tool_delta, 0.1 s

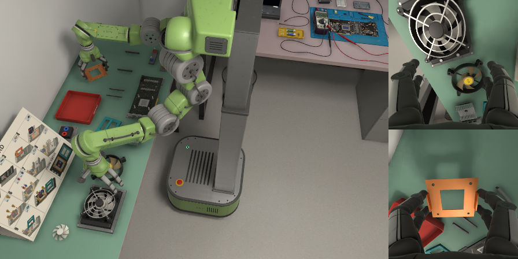R -504 1228 1235, -2 100 0, 84 2 54, 95, tips 18 -57 147, 18 54 147, -18 54 147, -18 -57 147. L -359 1195 611, 0 100 0, -86 0 51, 126, tips 18 74 147, 18 -74 147, -18 -74 147, -18 74 147. Base. Camera 1295, 0 82 58, 100 0 0

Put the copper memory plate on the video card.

R445525498499499481485t500511501i500479500m500479500r500524500 L500500500500500500500 B500500500
